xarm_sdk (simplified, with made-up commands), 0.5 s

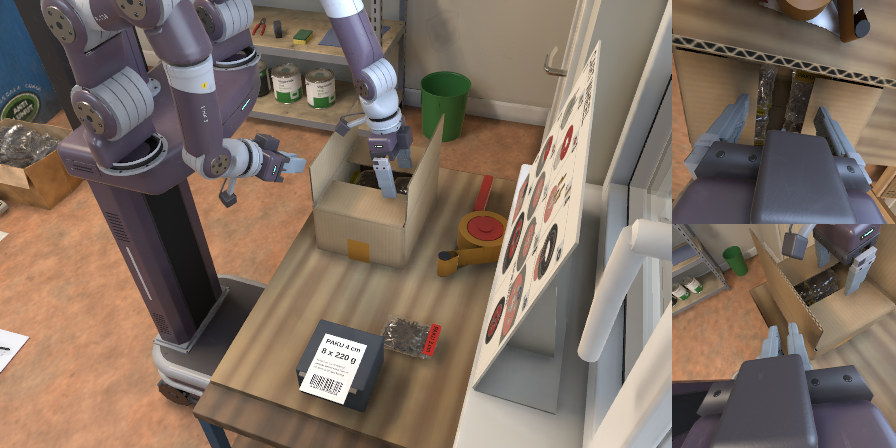R 311 -37 225, 30 77 -57, 93 -37 0, 14. L 491 66 153, 21 -1 -98, -2 -100 0, 94. Base. Camera 743 -815 896, -30 66 -69, 93 36 -6
right.set_servo_cartesian([310.6, -37.2, 225.1, -179.5, -55.4, 68.1])
right.set_gripper_position(130)
left.set_servo_cartesian([491.3, 66.4, 153.4, 179.8, -12.3, -1.3])
left.set_gripper_position(849)
base.move(0.0, 0.0, 0.0)

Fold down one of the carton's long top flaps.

right.set_servo_cartesian([372.0, -31.1, 214.7, -179.6, -55.4, 68.5])
left.set_servo_cartesian([490.6, 67.2, 151.0, 179.8, -12.1, -1.3])
left.set_gripper_position(850)
